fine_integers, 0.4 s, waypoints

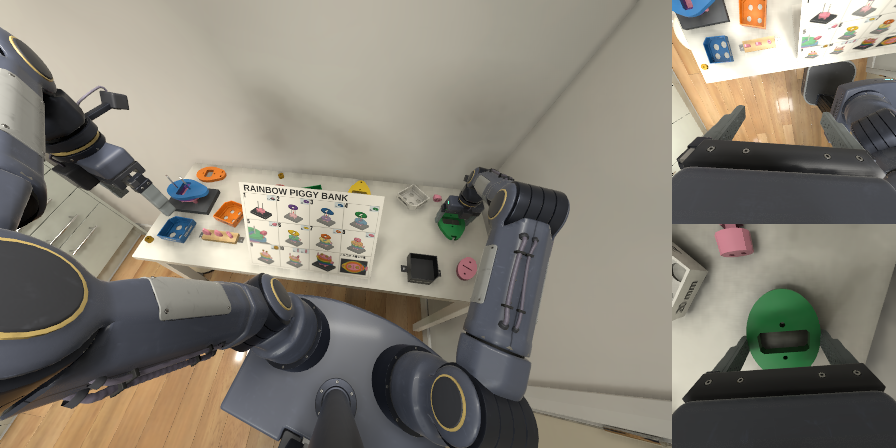R 638 -217 23, 0 0 -100, 23 -97 0, 98. L 151 470 411, 0 0 -100, 0 -100 0, 110. Base. Camera 38 26 749, 49 20 -85, 37 -93 0
63791,-21662,2350,31191,3676,-47,9782,15086,46951,41112,31403,2,-38,11000,0,0,0

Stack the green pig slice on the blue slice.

63831,-22171,13646,29743,10020,-40,8806,14999,46966,41138,31407,1,-27,11000,2,-13,-5
